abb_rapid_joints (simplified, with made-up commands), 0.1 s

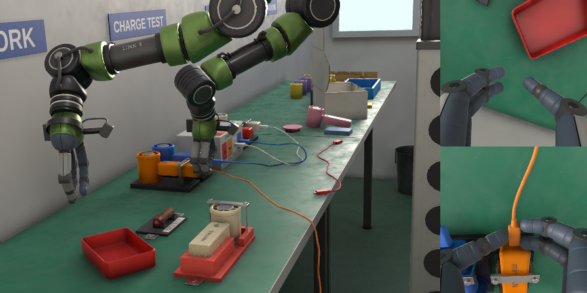R joints -42 17 52 -30 -93 -47, 427 17 843, 2 3 -100, -9 100 3, 13, tips 0 -15 127, 12 16 131, -12 14 130. L joints 14 20 59 -40 -86 -79, 537 409 916, -1 -1 -100, -34 94 0, 24, tips 0 21 146, 12 -20 146, -12 -21 147. Torso joints 835. Base. Camera -118 1325 1263, 35 -90 -24, -94 -35 -5
T_ROB_R: MoveAbsJ [-41.9,17.0,51.5,-30.4,-92.6,-47.4], v10, fine, tool0;
T_ROB_R: g_MoveTo 12.7;
T_ROB_R: Set_thumb [0.0,-14.8,127.5];
T_ROB_R: Set_index [11.5,16.2,131.0];
T_ROB_R: Set_middle [-11.5,13.8,129.8];
T_ROB_L: MoveAbsJ [14.3,20.4,59.4,-39.7,-86.2,-79.4], v10, fine, tool0;
T_ROB_L: g_MoveTo 24.5;
T_ROB_L: Set_thumb [0.0,21.4,145.5];
T_ROB_L: Set_index [11.5,-19.8,146.4];
T_ROB_L: Set_middle [-11.5,-20.6,146.5];
Set_torso [834.8];
Set_base [0.0,0.0,0.0];

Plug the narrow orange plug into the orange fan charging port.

T_ROB_R: MoveAbsJ [-42.3,16.4,53.0,-30.1,-93.6,-47.4], v60, fine, tool0;
T_ROB_R: g_MoveTo 23.5;
T_ROB_R: Set_thumb [0.0,-20.2,128.5];
T_ROB_R: Set_index [11.5,19.8,131.1];
T_ROB_R: Set_middle [-11.5,21.3,130.8];
T_ROB_L: MoveAbsJ [14.4,20.1,59.9,-39.6,-86.3,-79.6], v20, fine, tool0;
T_ROB_L: Set_thumb [0.0,20.6,145.5];
T_ROB_L: Set_index [11.5,-19.3,147.1];
T_ROB_L: Set_middle [-11.5,-20.4,146.6];
